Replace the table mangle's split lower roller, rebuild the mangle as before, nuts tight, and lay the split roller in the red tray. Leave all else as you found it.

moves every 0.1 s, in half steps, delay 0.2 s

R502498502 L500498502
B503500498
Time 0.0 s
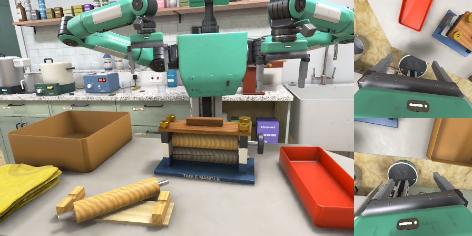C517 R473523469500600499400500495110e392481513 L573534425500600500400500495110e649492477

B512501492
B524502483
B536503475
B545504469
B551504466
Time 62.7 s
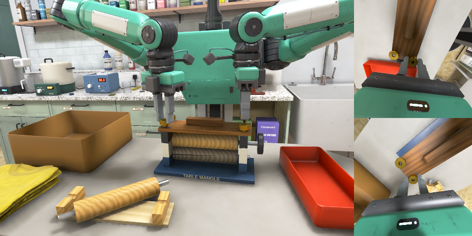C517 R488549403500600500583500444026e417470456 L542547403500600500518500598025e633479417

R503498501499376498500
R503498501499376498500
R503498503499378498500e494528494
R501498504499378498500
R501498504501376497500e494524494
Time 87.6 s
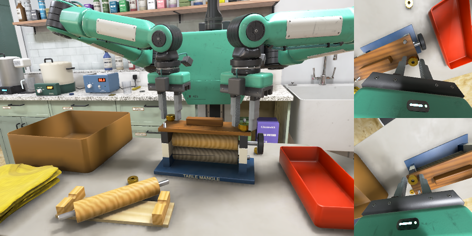C517 R492552416500600500583500445036e412475458 L538550390500600500559500419035e629495411

R501498504499620503500 L501498502498622501500
R503498503499600503486 L501498502498620501500
R501498502500556500500 L501498504500620500500e499510498
R498500501500502500500 L501498502500622500500
R499498503500442500500 L499498503501620502500
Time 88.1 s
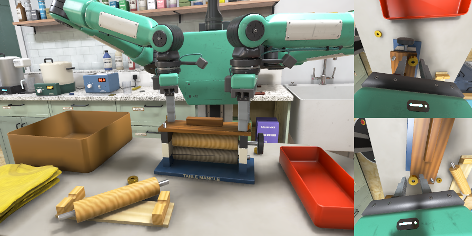C517 R493551416499600500488499401025e416467459 L538550390500600500444500417035e629499411

R499498503499404498500 L499500503501620502500
R499498503499388498496e487530492 L501500502500622500500e497510497
R498498501500386500500 L501498502500622500500
R498498501500386500500 L501498502500620500500
R497498499499386498500e491528493 L501500502500620500500
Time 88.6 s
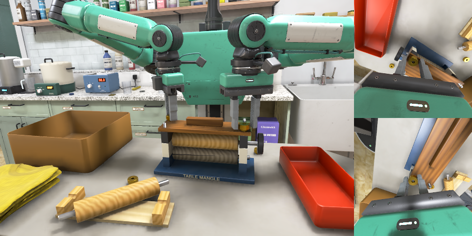C517 R493551416500600500543500410025e414472458 L538550390500600500400500502035e629501410

R499498498499386498500 L501498502500622500500
R499498498499386498500 L499498503500604500486
R501498497499386498500e494526494 L500500500500556500500
R501498497499384498500 L499500503500502500500e500498500
R503498497499386496500 L499500503500442500500e498488501
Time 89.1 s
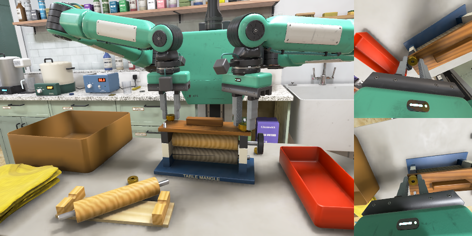C517 R492551416499600501600501490025e411478457 L538550390500600500452500588025e629504410

R503498497499384496500 L499500503500402500495
R504498499499386496500 L499500503500386500500
R504498499499386496500e496522495 L499500503500384500500
R506498500501384496500 L499500503498384501500
R506498500501384496500 L501500502498384501500
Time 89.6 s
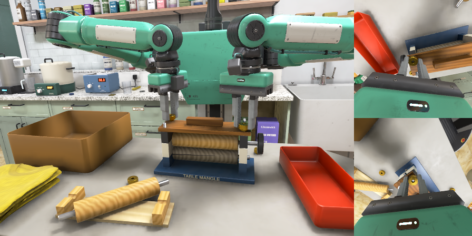C517 R492551416499600500550501586025e409485456 L538550390500600500411500546025e629502410

R507498502501384497500e498522494 L501500502500382500500
R505498502501386497500 L501500502500384500500
R505498502501384497500e499518496 L501500502500382500500e496484499
R506498504501384497500 L501498502500384500500
R504498505501384497500 L503498501499384498500
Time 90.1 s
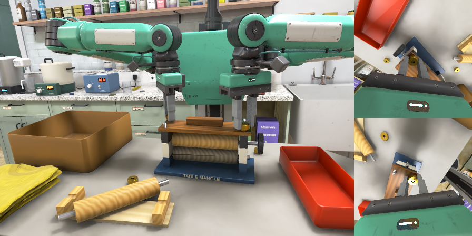C517 R492551416499600499460500592025e409489455 L538550390500600500410500456025e629501411

R504498505501386497500e499518496 L503498501499386498500
R502498506501386497500 L503498501500386500500
R502498506502386499500 L503498503500386500500
R500498506502384499500e501516496 L503498503499386498500e496486501
R500498506500386500500 L503500503501388497500
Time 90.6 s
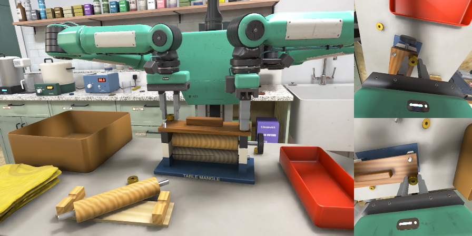C517 R492551415500600499401500512025e408493454 L538550390499600500493500400025e629497411

R498498507500386500500 L503498503501386497500
R498498505502402499500e497510499 L501498504501386497500
R498498505502444499500 L501498504500386500500
L501498504500404500500
L502498506501446497500e496488501
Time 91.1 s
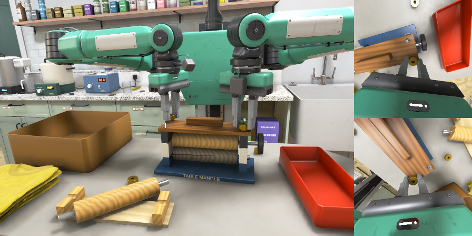C517 R493551416500600499440500420025e408497453 L538550390500600500588500452025e629493412

L502500506501482497500
hold
hold
L501498504500456500500
L501498504500408500500
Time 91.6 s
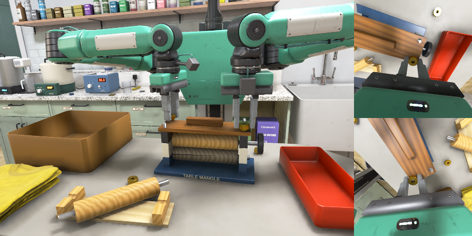C517 R493551416500600499443500418025e408497453 L538550390500600500599500485025e629491412

L501498504501388497500
L499498504501388497500
L499498504499386498500e492480503
L499498504499388498500
L499498504500388500500
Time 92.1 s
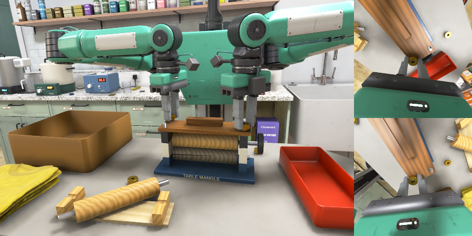C517 R493551416500600499443500418025e408497454 L538550390500600500577500563025e628487413

L499498504500394500500
L499498504502432499500
L499498503502474499500
hold
L499498503500500500500
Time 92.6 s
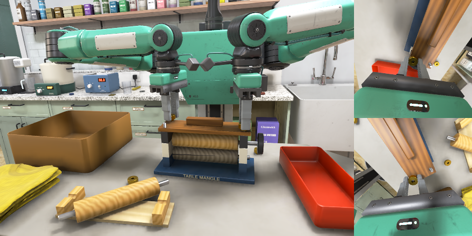C517 R493551416500600499443500418025e408497454 L538550390500600500507500600025e628484414

R499498503500500500500
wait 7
R499498503500500500511
hold
hold
R499498503501532502500
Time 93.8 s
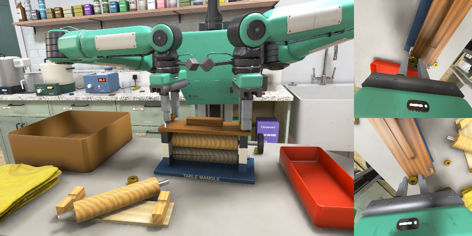C517 R493551416500600499443500418036e408497454 L538550390500600500507500600025e628484414

R499498504501580502500
R499500504501610502500e501486502
R499500503500620500500
R501498502500622500500
R501498502501622502500
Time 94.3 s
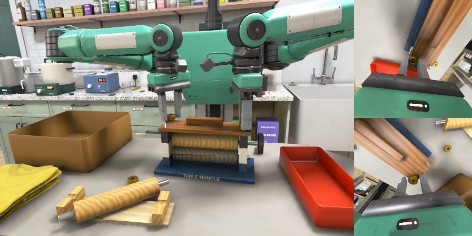C517 R493551416500600500407500463036e408494454 L538550390500600500507500600025e628484414

R501498502501622502500e506482500
R501498502499622503500 L499498503500500500510
R501498502498622501500
R501498502498620501500e501480504
R501498502500622500500 L501500502500530500500
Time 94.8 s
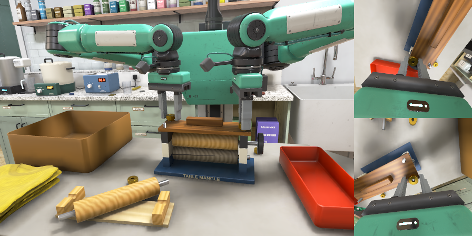C517 R493551416499600500419499559036e409491454 L538550390500600500507500600035e628484414

R501498504500620500500 L501500504500578500500
R501498502501620502500 L503498501501610502500
R501498502501622502500e507480502 L501498502501622502500
R503498501500622500500 L501498502498622501500
R501498504498624501500 L501500504498622501500e501518496
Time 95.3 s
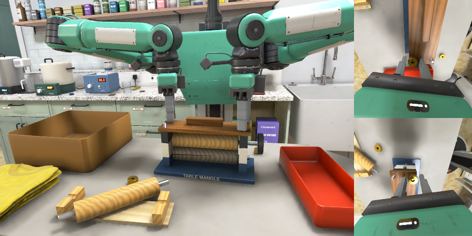C517 R493551416500600500516500599036e409486455 L538550390500600500552500586035e628487413

R499498503499622503500 L501498502500622500500
R501498502501622502500e509476501 L501498502500622500500
R501500502500620500500 L501500502501620502500
R503498501500622500500 L501498502501622502500
R501498504501622502500e511474502 L501498502500622500500e497514499
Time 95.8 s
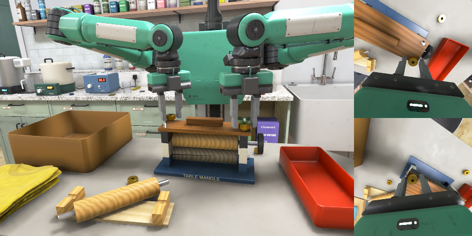C517 R493551416500600500595500530036e411480456 L538550390500600500600500493035e628492412

R501498502501620502500 L501498502498622501500
R501498502499620503500 L501498502501620502500
R501498502501622502500 L501498502501622502500
R501498502501620502500e517470505 L501500502500620500500e498512494
R503498501501620502486 L501498502498620501500
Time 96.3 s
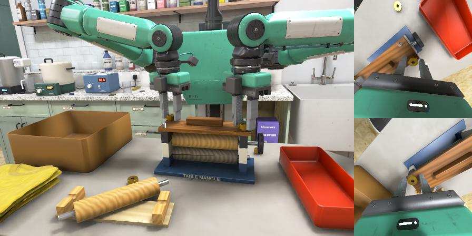C517 R493551416500600500569500428036e413473458 L538550390500600500537500407035e629496411

R501498504498590501500 L501498504500620500500
R501498504498542501500 L501498504500622500500
R501498502500480500500 L499500503501622502500e497514497
R501498502502422499500 L501498502501620502500
R501498502499390498495e488530491 L501498502500620500500
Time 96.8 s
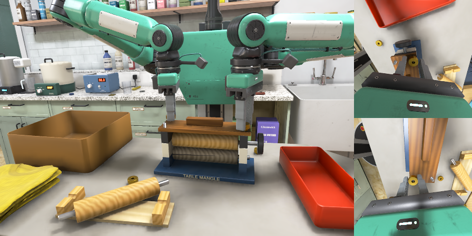C517 R493551416500600499493499400025e416467459 L538550390500600500425500433035e629500411

R500498500499378498500 L501498502500622500500
R500498500499378498500 L501500502500620500500
R500498500499380498500 L500500500500620500500e497504499
R501498497499378498500e491528493 L500498500500624500500
R501498497499378498500 L501498502501622502487
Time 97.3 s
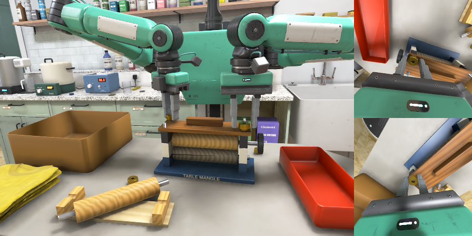C517 R493551416500600500581500441025e412475457 L538550390500600500407500536035e629503410

R501498497499376498500 L501498502501592502500
R503498497499378496500e494526494 L503500501500542500500
R503498497499378496500 L499500504500480500500
R504498499499376496500 L501500504500422500500
R504498499499378496500e496522495 L501500504500388500495
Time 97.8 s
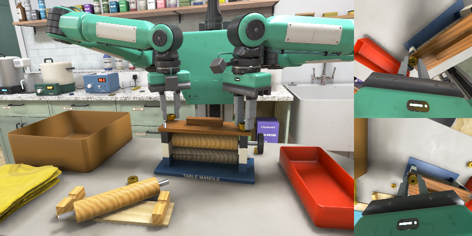C517 R492551416499600501594501535025e411481456 L538550390500600500456500590025e629504410

R504498501499378496500 L501500504500378500500
R504498501499378496500 L501500502499378498500
R504498501501378497500e495526493 L501500502499376498500e496486499
R504498501501380497500 L501500502500378500500
R504498501501378497500e498520494 L501500504500378500500
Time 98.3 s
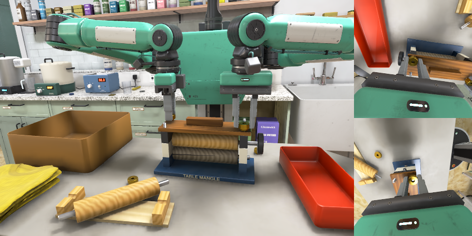C517 R492551416499600500509500600025e409486455 L538550390500600500402500520025e629503410

R505498502501378497500 L501500504500380500500
R505498502501378497500 L501500504500378500500
R503498503501380497500e499518496 L501500502500380500500e496488501
R503498503501376497500 L501500502500378500500
R503498503499376498500 L501500504500376500500
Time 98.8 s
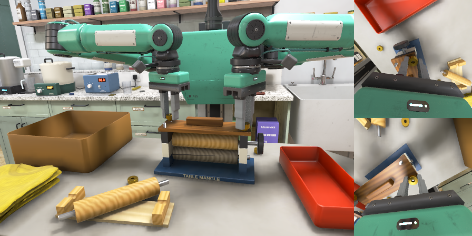C517 R492551416499600500410499544025e408492454 L538549390500600500447500415025e629499411

R501498504501378497500e499518496 L501500504499378498500
R501498504501380497500 L501500504501380497500
R501498504501378497500 L501500504502378499500e496484501
R501498502499408498500 L501500502500378500500
R501498502500458500500 L501498502499380498500
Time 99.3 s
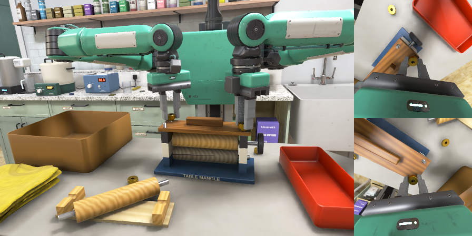C517 R493551416500600500414499448025e408495454 L538549390500600500543500410025e629496411

L501498502500380500500
L501498502500378500500
R499498503500500500500 L501498504499410498500
L501498504500458500500
hold
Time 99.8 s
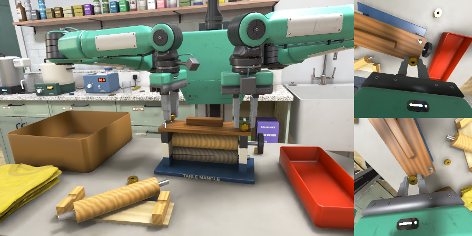C517 R493551416500600500443499418025e408497453 L538549390499600500600501499025e629492412

hold
L501500502500492500500
L501498502501452497500e492486501
L501498502501408497500
L501498502499384498500
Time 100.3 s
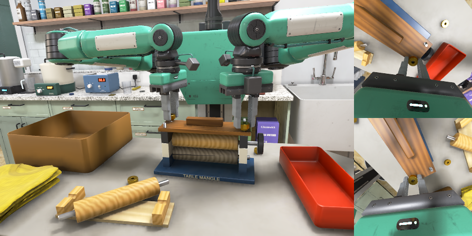C517 R493551416500600500443499418025e408497453 L538549390499600500598501520025e629491412

L501498502499380498500
L501498504499378498500
L501498504500386500500
L501498504502428499500
L501498504502472499500
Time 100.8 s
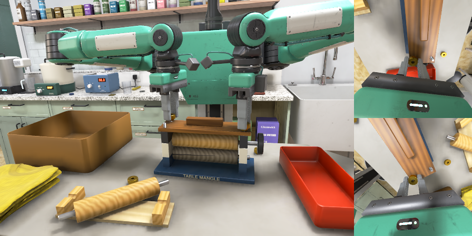C517 R493551416500600500443499418025e408497453 L538549390500600500538500593025e628486413

hold
hold
R499498503500500500511
hold
hold
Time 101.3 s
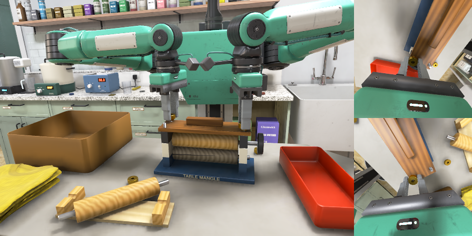C517 R493551416500600500443499418025e408497453 L538549390500600500506500600025e628485413

hold
R503498501500508500500
R503498501500550500500e504492499
R501498504500594500500
R501498504501616502500
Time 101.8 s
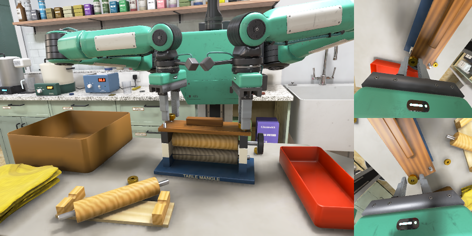C517 R493551416500600500441500419036e408497453 L538549390500600500506500600025e628485413

R501498504501620502500e504482501
R501498502501622502500 Le494494500
R501498502498622501500
R501498502498622501500
R501498504500622500500 L501498502500500500510
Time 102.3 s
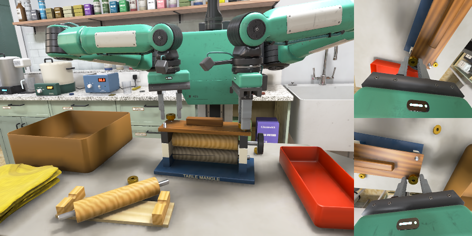C517 R493551416500600500401500515036e408492454 L538549390500600500507500600025e628484414

R501498502500622500500e505480502
R501498502501622502500 L501498502500508500500
R501498502501622502500 L501498504500548500500
R503498501500620500500 L501498502500594500500
R501498502498622501500e505480502 L501500502500618500500
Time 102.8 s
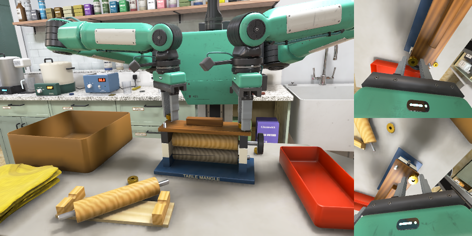C517 R493551416500600500460500592036e409488455 L538549390500600500509500600035e628484414

R501498502499622503500 L501500502500620500500
R501498504501622502500 L501498502500622500500
R501500504500622500500e508478504 L501498502501622502500
R501498502498622501500 L501498502501620502500
R501498502499622503500 L501498502498622501500e499516496
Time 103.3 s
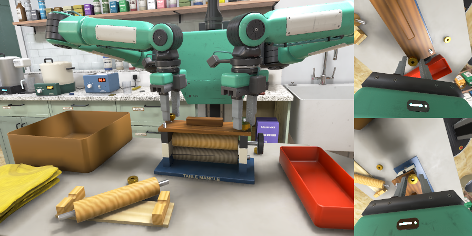C517 R493551416500600500564500577036e410484456 L538549390500600500588500548035e628490412

R501498502501620502500 L501498502498620501500
R501498502500622500500 L501498502500622500500
R501498502500620500500e511478502 L501500502501620502500
R501500504501622502500 L501498502501624502500
R503498501501622502500 L501498504500622500500e497510497
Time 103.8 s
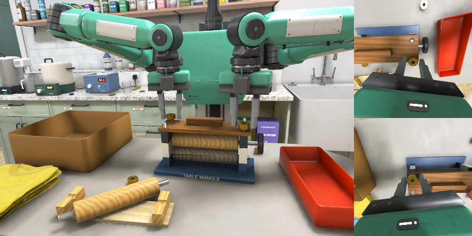C517 R493551416500600500594500467036e412476458 L538549390500600500576500435035e629495411

R503498501501622502500 L501500502498622501500
R501498502499622503500 L499498503499622503500
R501498504499614503486e518470504 L501498502501622502500
R501498504500574500500 L501498502500622500500
R501498502500520500500 L501498502500622500500e495508498
